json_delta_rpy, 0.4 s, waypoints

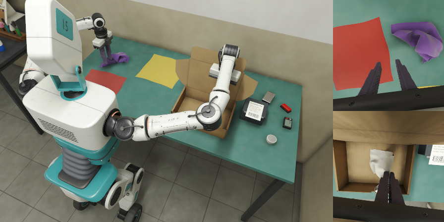R 462 -504 181, 0 0 -100, -8 -100 0, 3. L 541 209 113, 0 0 -100, 100 1 0, 39. Base. Camera -360 -579 1018, 58 25 -77, 40 -91 1

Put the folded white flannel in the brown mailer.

{"right": {"position": {"x": -0.7, "y": -73.5, "z": -63.3}, "rotation": {"roll": -0.1, "pitch": 0.0, "yaw": -9.5}, "grip": 0.05}, "left": {"position": {"x": 0.0, "y": 0.2, "z": 0.1}}, "base": {"forward": -0.1, "left": 0.0, "turn_left": 0.0}}
